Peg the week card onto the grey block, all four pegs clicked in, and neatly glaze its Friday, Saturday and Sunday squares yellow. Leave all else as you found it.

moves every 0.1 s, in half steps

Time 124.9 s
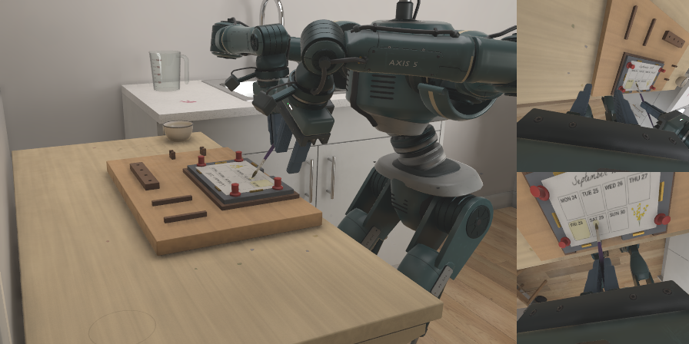C518 R508579532508600503459500591007e479531600 L512569469480588543463453580040e597527452

hold
R504502502
R509502504
R514500508
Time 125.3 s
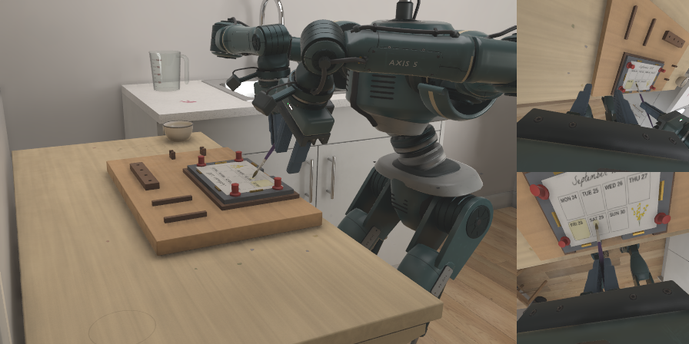C518 R509579532507600503459500591007e479531601 L511569469480588543463453580040e597527452

R517500510
R513500510
R503502512
R491502509
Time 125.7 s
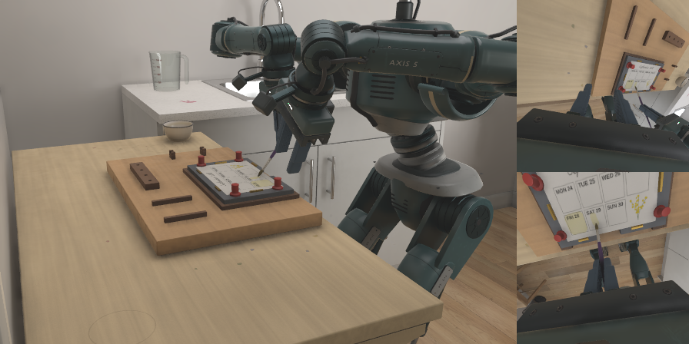C518 R512579534507600503459501591007e479530602 L512569469480588543463453580040e597527452

R481502503
R476502494
R475502491502500501500
R477502497
